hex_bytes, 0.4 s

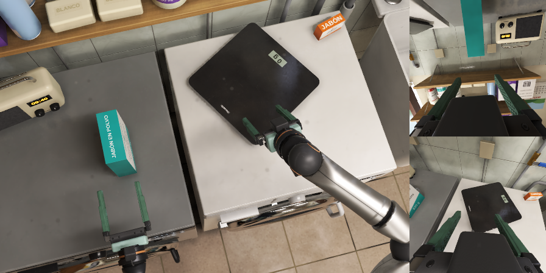R 151 1063 348, -27 71 65, 92 0 38, 80. L -202 1071 158, -24 -2 97, -97 0 -24, 80. Camera 1304, 0 96 27, 100 0 0

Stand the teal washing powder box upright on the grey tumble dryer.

8008008008008008000007F78077ED800800800000
